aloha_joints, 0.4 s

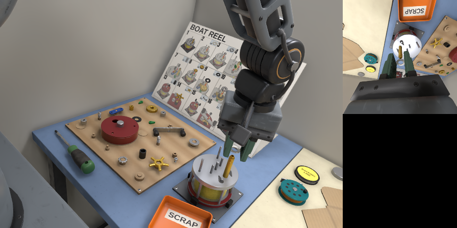R joints 20 30 108 1 41 -48, 472 -147 151, 0 1 -100, -46 89 1, 21. Torso joints 519. Base. Camera 58 -277 455, 70 49 -52, 64 -75 15
[0.346, 0.529, 1.892, 0.012, 0.722, -0.833, 0.23, 0.519, 0.000, 0.000, 0.000]

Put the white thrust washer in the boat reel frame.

[0.345, 0.552, 1.890, 0.012, 0.701, -0.823, 0.18, 0.519, 0.000, 0.000, 0.000]
